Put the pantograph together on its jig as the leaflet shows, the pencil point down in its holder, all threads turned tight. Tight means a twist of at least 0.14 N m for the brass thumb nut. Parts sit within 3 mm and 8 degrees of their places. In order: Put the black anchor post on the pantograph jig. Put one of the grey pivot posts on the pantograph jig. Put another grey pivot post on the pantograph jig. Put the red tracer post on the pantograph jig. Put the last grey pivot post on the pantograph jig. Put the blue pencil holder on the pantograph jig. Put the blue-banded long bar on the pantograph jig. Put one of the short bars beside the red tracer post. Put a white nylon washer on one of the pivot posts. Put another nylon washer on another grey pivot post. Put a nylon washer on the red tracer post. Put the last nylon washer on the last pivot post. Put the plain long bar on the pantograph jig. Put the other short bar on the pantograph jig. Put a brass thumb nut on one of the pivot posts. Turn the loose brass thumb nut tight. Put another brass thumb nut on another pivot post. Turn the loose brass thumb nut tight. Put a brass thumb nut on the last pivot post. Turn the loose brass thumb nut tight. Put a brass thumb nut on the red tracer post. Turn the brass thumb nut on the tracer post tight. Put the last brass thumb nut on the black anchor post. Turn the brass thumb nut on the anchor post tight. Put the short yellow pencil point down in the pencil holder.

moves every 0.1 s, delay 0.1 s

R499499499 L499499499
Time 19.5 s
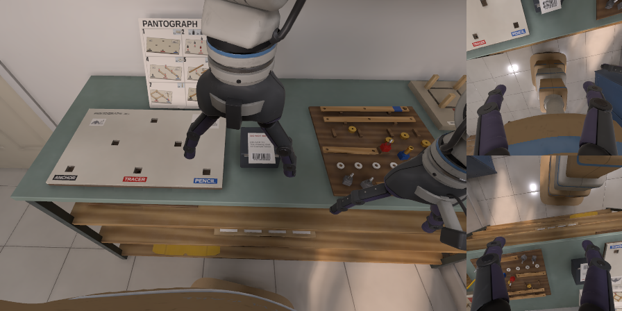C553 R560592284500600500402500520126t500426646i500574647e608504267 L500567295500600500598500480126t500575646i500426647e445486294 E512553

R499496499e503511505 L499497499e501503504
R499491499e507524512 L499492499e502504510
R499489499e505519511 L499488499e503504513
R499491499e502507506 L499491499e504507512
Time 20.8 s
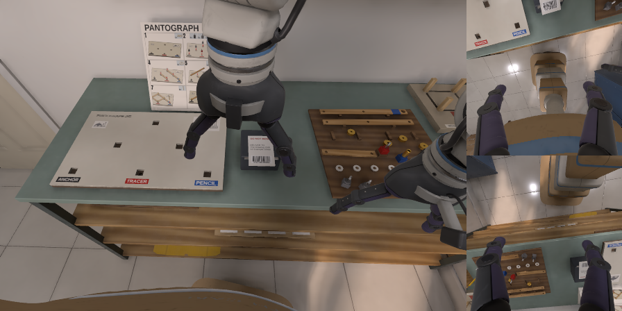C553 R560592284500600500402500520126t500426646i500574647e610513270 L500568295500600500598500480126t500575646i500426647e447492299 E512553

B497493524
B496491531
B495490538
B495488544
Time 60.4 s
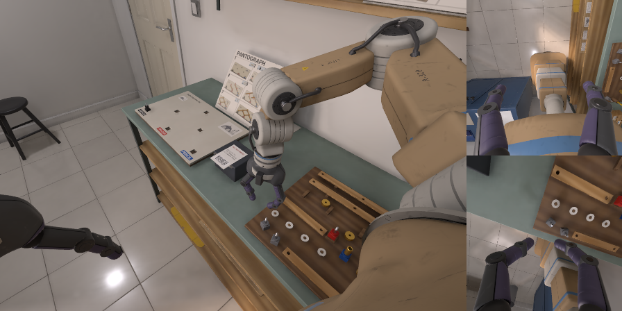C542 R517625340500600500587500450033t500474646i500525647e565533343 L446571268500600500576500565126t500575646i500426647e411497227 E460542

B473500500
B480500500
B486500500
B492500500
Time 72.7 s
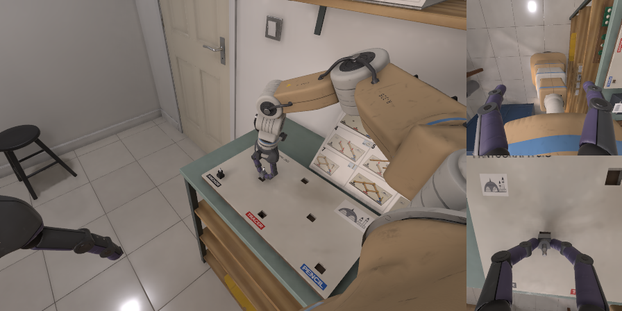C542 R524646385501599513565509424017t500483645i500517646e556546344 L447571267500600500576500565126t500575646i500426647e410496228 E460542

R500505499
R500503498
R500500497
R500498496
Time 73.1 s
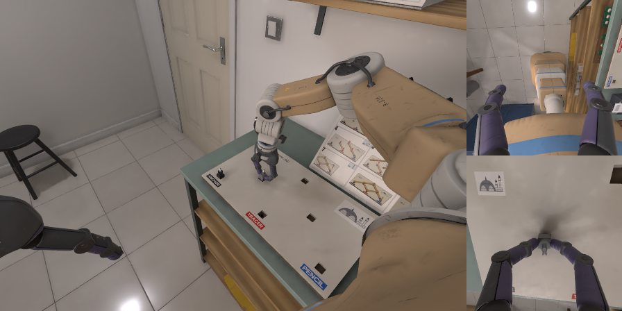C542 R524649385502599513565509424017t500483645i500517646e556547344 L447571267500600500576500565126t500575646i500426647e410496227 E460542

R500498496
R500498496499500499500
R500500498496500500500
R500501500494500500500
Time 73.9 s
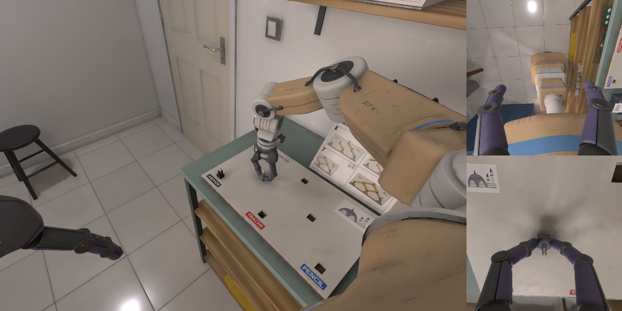C542 R524650385501600500565500424017t500483645i500516646e547550344 L447571267500600500576500565126t500575646i500426647e411496227 E460542

hold
hold
Rt500507498i500489496
Rt500502499i500496499
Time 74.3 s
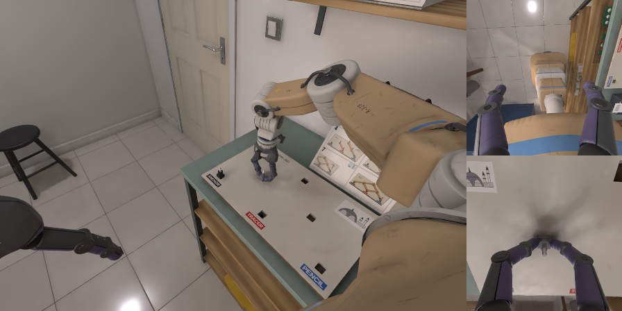C542 R524650385501600500565499424017t500483645i500516646e547550344 L447571267500600500576500565126t500575646i500426647e410496228 E460542

Rt500499500i500501500
Rt500497500i500503500
Rt500495500i500505500
Rt500493500i500507500
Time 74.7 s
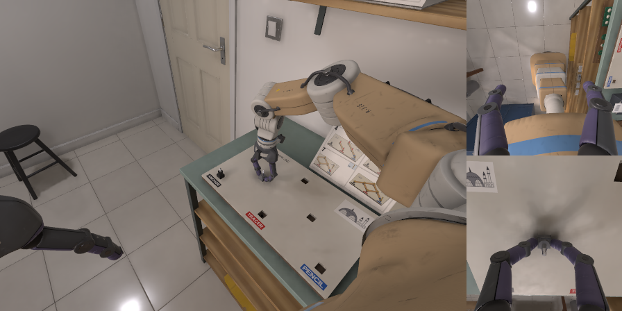C542 R524650385501600500565499424022t500480646i500519646e547550344 L447571267500600500576500565126t500575646i500426647e411496227 E460542

Rt500495500
Rt500498500
R500496498
R500488498
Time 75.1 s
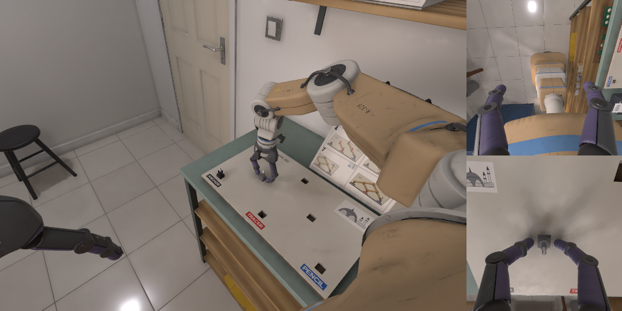C542 R524650385501600500565499424033t500475646i500525647e547550344 L447571267500600500576500565126t500575646i500426647e410496227 E460542

R500476498
R500459497
R500447493500501500500
R499448476499505500500
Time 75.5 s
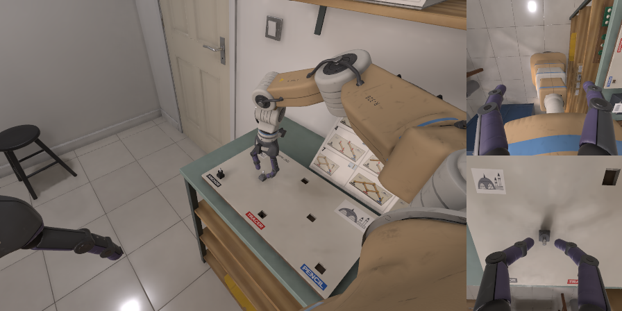C542 R524638385501600501565500424034t500475646i500525647e553541345 L447571267500600500576500565126t500575646i500426647e411496227 E460542

R496458458499510500500
R495475442499514500500e530486495
R494490435499515500500e522494495
R493497432499516500500e514495496
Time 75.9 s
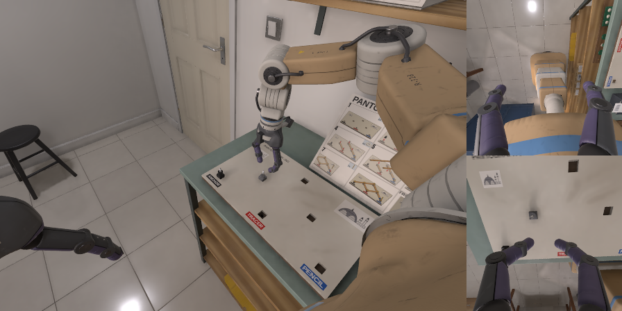C542 R522625367500600501553501415034t500475646i500525647e567535343 L447572267500600500576500565126t500575646i500426647e410497228 E460542

R494500435499516500500e506498498
R495499448499513500500
R497499464499508500500
R498499481498504500500
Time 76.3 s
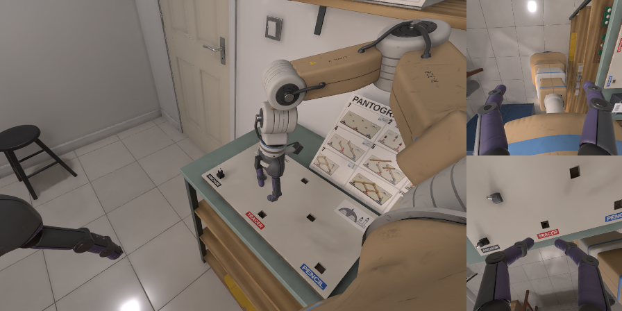C542 R520624345500600502535502406034t500475646i500525647e568533343 L447571268500600500576500565126t500575646i500426647e410497228 E460542

R499499492
R500499497
hold
hold
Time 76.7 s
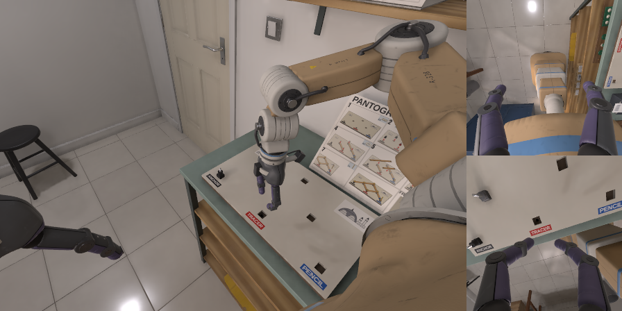C542 R520624341500600500533500406034t500475646i500525647e568533342 L447571268500600500576500565126t500575646i500426647e410496228 E460542

hold
R500499498
hold
hold
R500498498
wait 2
B497500500
B490500500
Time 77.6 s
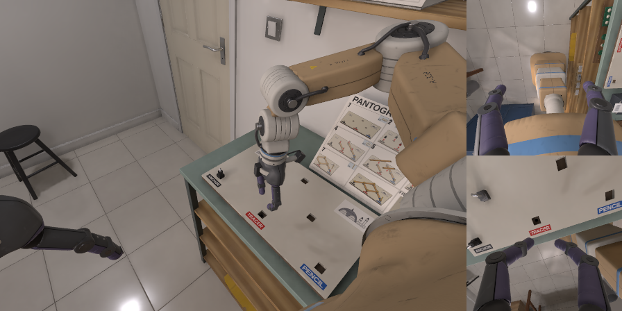C542 R520625341500600500533500406034t500475646i500525647e569533342 L447571267500600500576500565126t500575646i500426647e411496227 E460542

B482500500
B475500500
B468500500
B461500500
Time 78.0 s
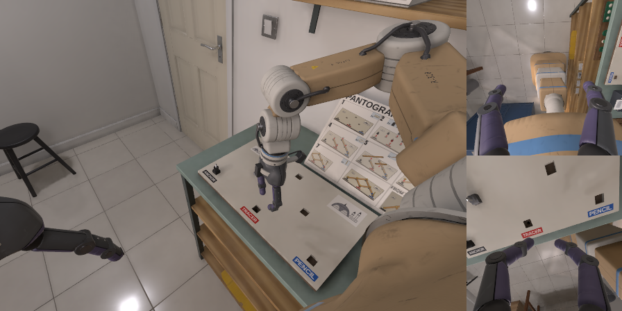C542 R520624341500600500533500406034t500475646i500525647e569533342 L447571267500600500576500565126t500575646i500426647e411496227 E460542

B454500500
B449500500
B442500500
B438500500
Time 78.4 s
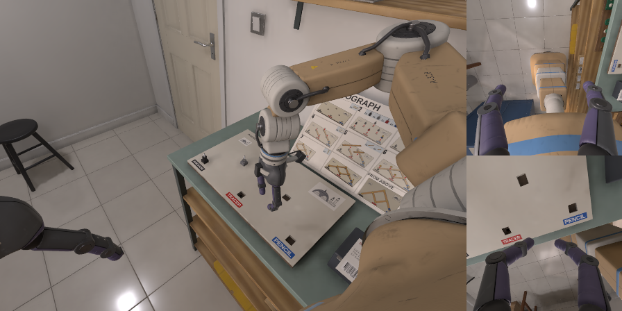C542 R520625341500600500533500406034t500475646i500525647e569533342 L447571267500600500576500565126t500575646i500426647e411496227 E460542

B435500500
B430500499
B429500499
B425500500
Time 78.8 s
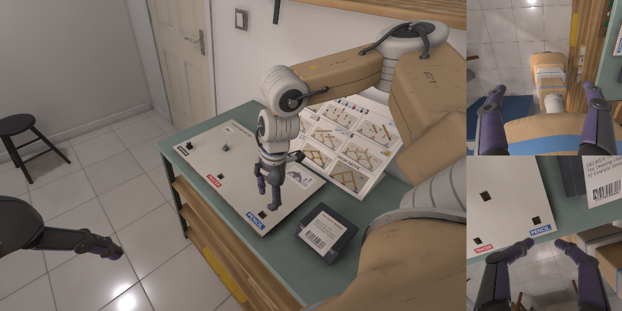C542 R520625341500600500533500406034t500475646i500525647e569533342 L447571267500600500576500565126t500575646i500426647e411496227 E460542

B426500500
B425500500
B425500500
B427500500
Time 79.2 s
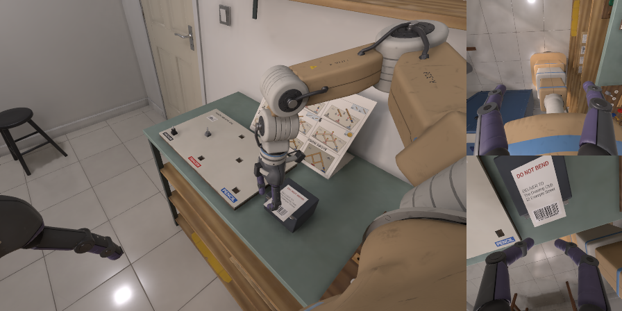C542 R520624341500600500533500406034t500475646i500525647e568533342 L447571268500600500576500565126t500575646i500426647e410496228 E460542

B429500500
B430500500
B434500500
B438500500
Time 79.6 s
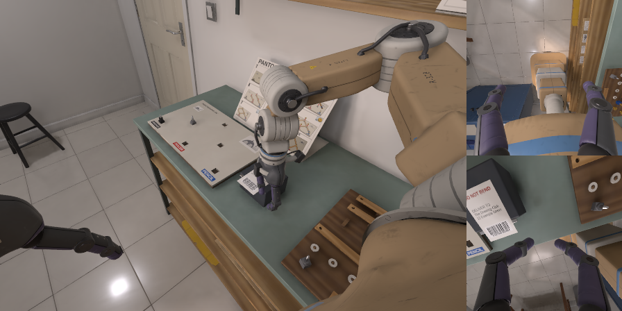C542 R520624341500600500533500406034t500475646i500525647e568534343 L446571268500600500576500565126t500575646i500426647e410497228 E460542

B444500500
B451500500
B457500499
B462500499
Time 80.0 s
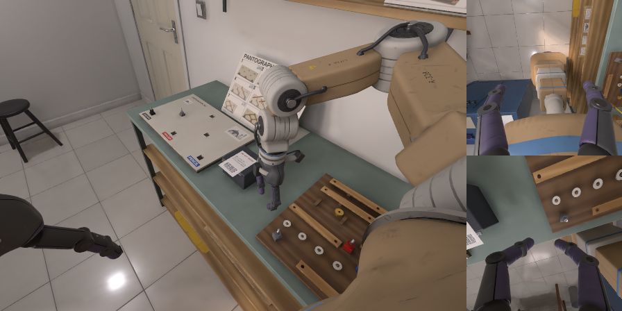C542 R519625342500600500533500406034t500475646i500525647e567534343 L446571268500600500576500565126t500575646i500426647e410497228 E460542

B469500500
B477500500
B484500500
B492500500
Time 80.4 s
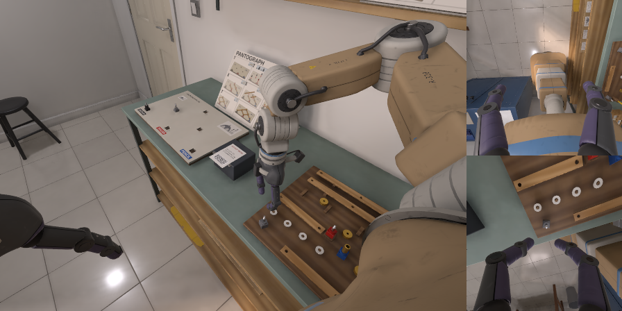C542 R519624342500600500533500406034t500475646i500525647e567534343 L446571268500600500576500565126t500575646i500426647e410497229 E460542

hold
hold
R500507498
R501516498
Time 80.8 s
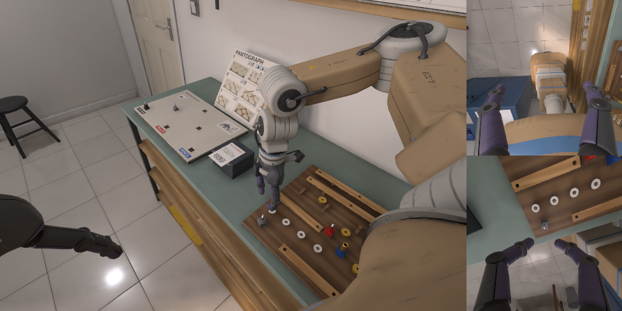C542 R520626341500600500533500406034t500475646i500525647e568534342 L447571268500600500576500565126t500575646i500426647e411497228 E460542

R502527498
R501533499
R500530499
R499521499
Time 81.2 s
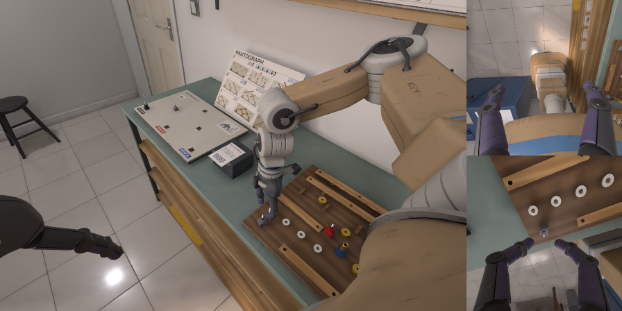C542 R520638342500600500533499406034t500475646i500525647e565541343 L447571268500600500576500565126t500575646i500426647e410496228 E460542

R500511498
hold
hold
hold
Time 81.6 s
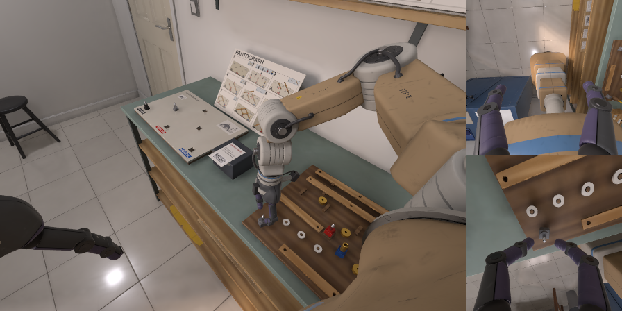C542 R520642341500600500533500406034t500475646i500525647e565543344 L447571267500600500576500565126t500575646i500426647e410496228 E460542

R500505499
R500513499
R500517499
R500515499501499500500
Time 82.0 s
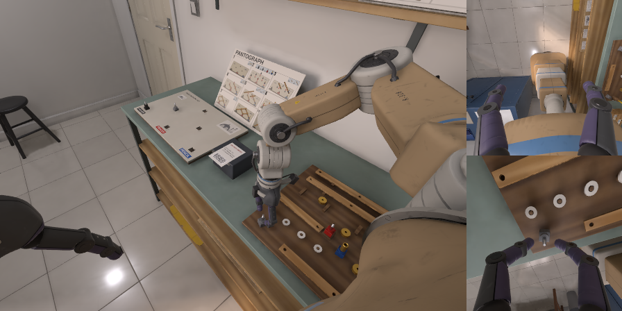C542 R520647342500600500533500406034t500475646i500525647e564545344 L447571268500600500576500565126t500575646i500426647e410496228 E460542

R500513498
R500510498
hold
R500500498
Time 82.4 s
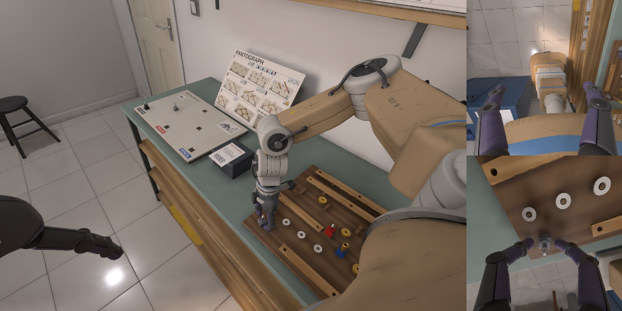C542 R520651342500600500534500406034t500475646i500525647e562548344 L447571268500600500576500565126t500575646i500426647e410496228 E460542

hold
Rt500504500i500495500
hold
Rt500504500i500495500
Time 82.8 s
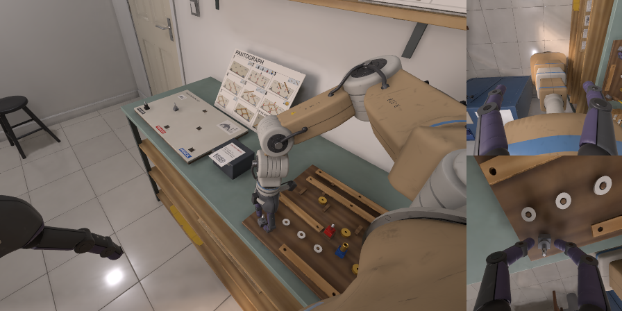C542 R520651341500600500534500406027t500478646i500522647e562548344 L447571268500600500576500565126t500575646i500426647e410496228 E460542

Rt500504500i500495500
Rt500504500i500495500
Rt500504500i500495500
Rt500502500i500499500
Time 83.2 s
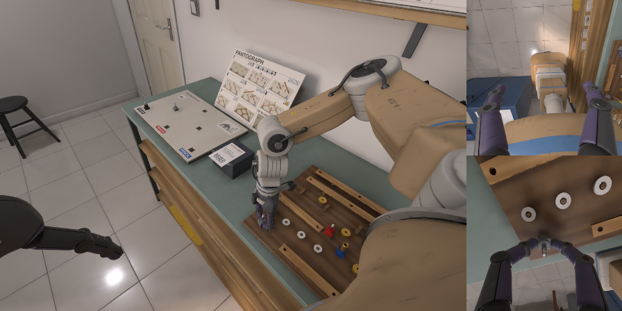C542 R520651341500600500534500406019t500482646i500518647e563548344 L447571268500600500576500565126t500575646i500426647e410496228 E460542

Rt500503499i500494498
Rt500506497i500489495
Rt500509496i500485494
hold
Rt500509497
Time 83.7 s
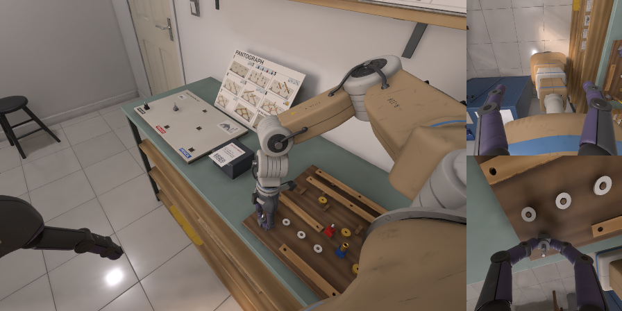C542 R520651341500600500534500406017t500483645i500516646e563548344 L447571268500600500576500565126t500575646i500426647e410496228 E460542

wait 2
R500488499
R500476499e505486500
R500458499e508476500
R502446502500499500500e512471497
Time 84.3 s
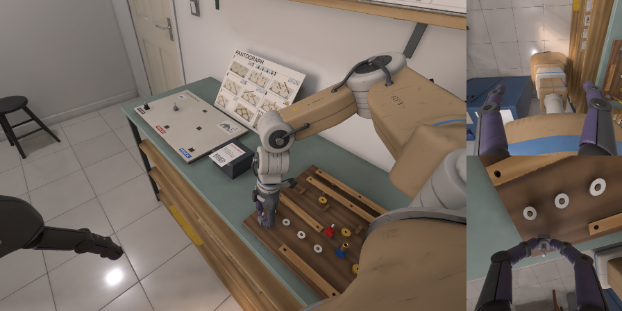C542 R520646341500600500534501406017t500483645i500516646e565543343 L447572268500600500576500565126t500575646i500426647e410497228 E460542

R513448514499496499500e523475495
R525455529499493499500e528481491
R535473543500491499500e529489490
R541490549500489500500
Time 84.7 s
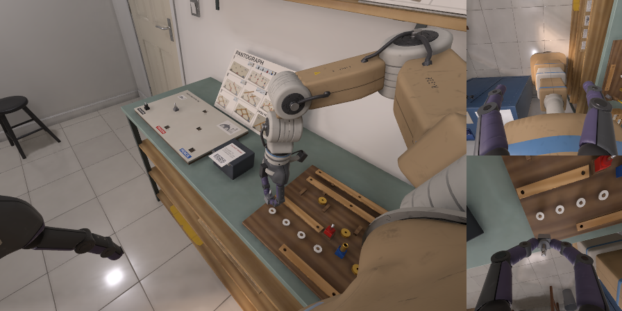C542 R527625350499600500540500409017t500483645i500516646e576535340 L447572268500600500576500565126t500575646i500426647e411497228 E460542

R543497554500488500500
R544498554501487499500
R542498551501488499500
R540498548502488499500
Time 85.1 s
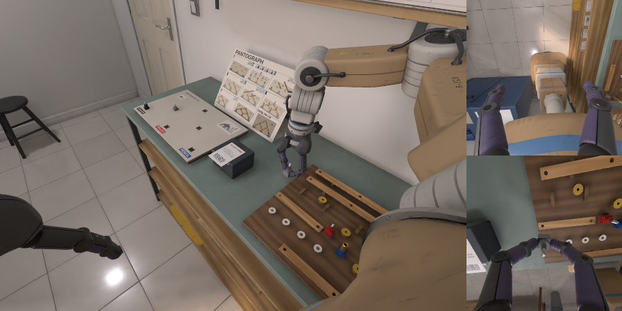C542 R544624373499600499556500417017t500483645i500516646e580535338 L446571267500600500576500565126t500575646i500426647e410496227 E460542

R532498538502491499500
R523498527502493499500
R511498514
R504498504
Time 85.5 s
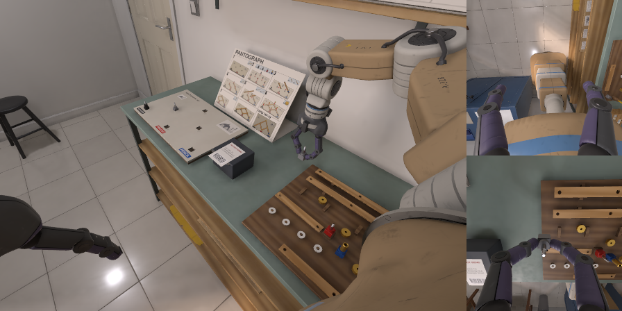C542 R556624387499600500565500424017t500483645i500516646e575535340 L446571267500600500576500565126t500575646i500426647e410496227 E460542

hold
hold
Rt500508497i500489496
B501500500
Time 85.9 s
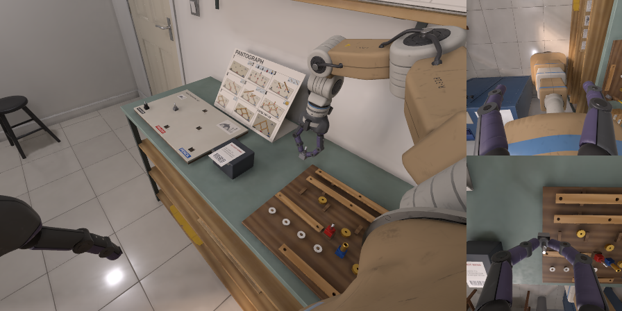C542 R556624388500600501565501424013t500484645i500514645e575535340 L446571267500600500576500565126t500575646i500426647e410496227 E460542

B504500500
B508500500
B512500500
R499499499 B515500500
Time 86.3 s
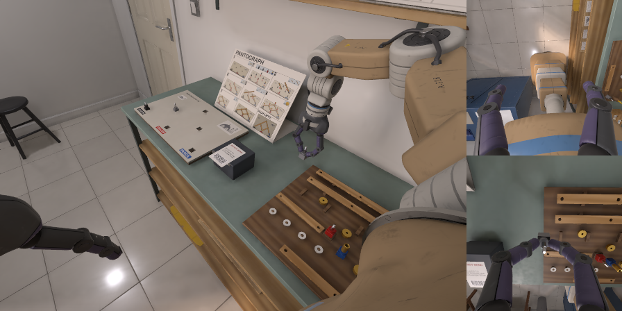C542 R556624388500600501565501424013t500484645i500514645e574535341 L446571268500600500576500565126t500575646i500426647e409496228 E460542

B519500500
B523500500
B525500500
B529500500
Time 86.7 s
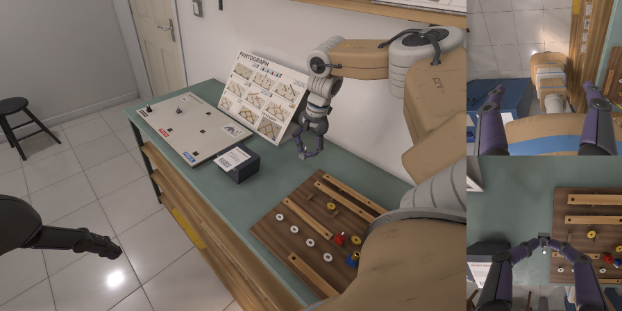C542 R556624388500600501565501424013t500484645i500514645e574535342 L446571268500600500576500565126t500575646i500426647e409496229 E460542

B531500500
B534500500
B537500501
R500498498 B539500501
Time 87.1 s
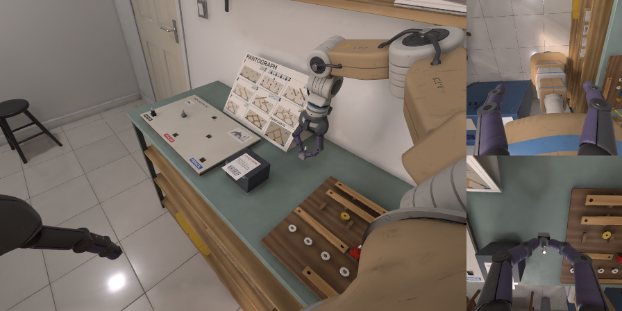C542 R556624388500600501565501424013t500484645i500514645e574535342 L446571268500600500576500565126t500575646i500426647e409496229 E460542

B542500500
B544500500
B546500500
B546501500
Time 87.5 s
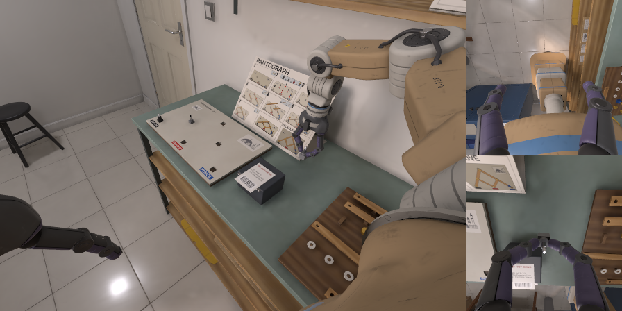C542 R556624388500600501565501424013t500484645i500514645e574535342 L446571268500600500576500565126t500575646i500426647e408496229 E460542

B548501500
B548500500
B549500500
B550500501
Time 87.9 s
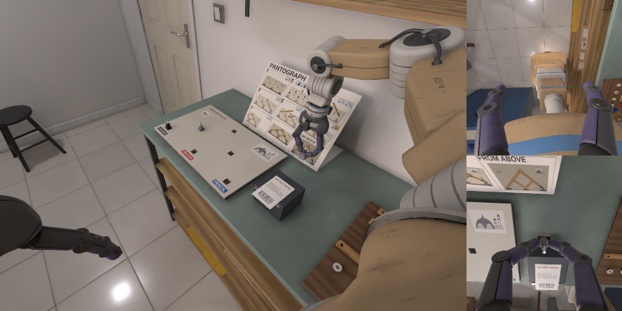C542 R556624388500600501565501424013t500484645i500514645e574535342 L446571267500600500576500565126t500575646i500426647e408496230 E460542

B549500501
B550500500
B550500500
B549500500
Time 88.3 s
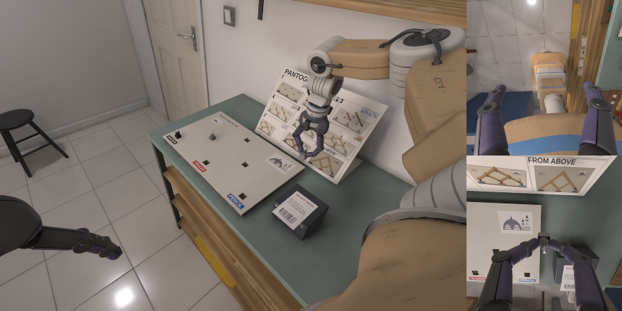C542 R556624388500600501565501424013t500484645i500514645e574535342 L446571267500600500576500565126t500575646i500426647e409496229 E460542

B549500500
B548500500
B546500500
B545500500
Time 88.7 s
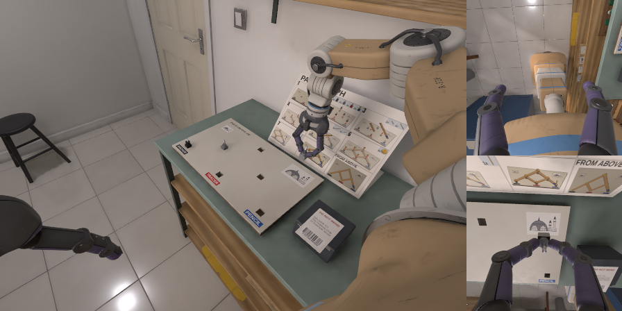C542 R556624388500600501565501424013t500484645i500514645e574535342 L446571267500600500576500565126t500575646i500426647e409496229 E460542

B543500501
B542500501
B538500500
B536500500
